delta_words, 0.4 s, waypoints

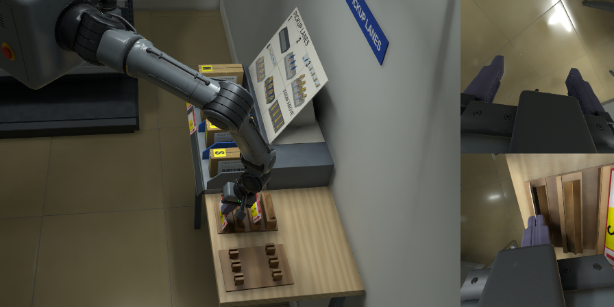R 76 1350 1097, -36 92 17, 93 34 11, 0. L -381 1243 1850, 0 100 0, 78 0 -62, 94. Base. Camera 1397, 5 71 70, 100 -7 0

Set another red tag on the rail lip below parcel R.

R left 9 up 42 away 5 tipleft 1 L right 0 B500500500
